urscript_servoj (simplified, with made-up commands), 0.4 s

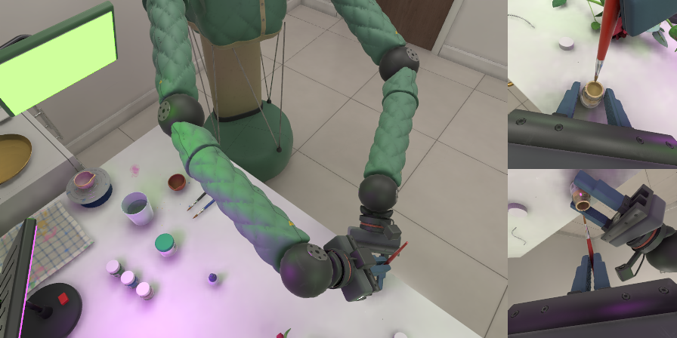R joints 71 13 -46 40 -79 77 108, 1095 -49 135, 6 83 -56, -100 7 0, 6. L joints 64 16 -67 66 43 -39 -159, 1093 -47 19, 71 -41 -57, -51 -86 -1, 40. Torso joints 562. Camera 1234 -346 796, -57 17 -81, 35 94 -4
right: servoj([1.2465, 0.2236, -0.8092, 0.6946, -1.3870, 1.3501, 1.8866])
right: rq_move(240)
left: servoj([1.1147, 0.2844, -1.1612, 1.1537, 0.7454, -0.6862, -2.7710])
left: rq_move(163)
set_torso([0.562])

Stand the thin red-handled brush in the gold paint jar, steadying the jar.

right: servoj([1.2404, 0.2263, -0.8097, 0.7009, -1.3868, 1.3473, 1.8858])
right: rq_move(245)
left: servoj([1.1160, 0.2829, -1.1614, 1.1510, 0.7465, -0.6871, -2.7717])
left: rq_move(194)
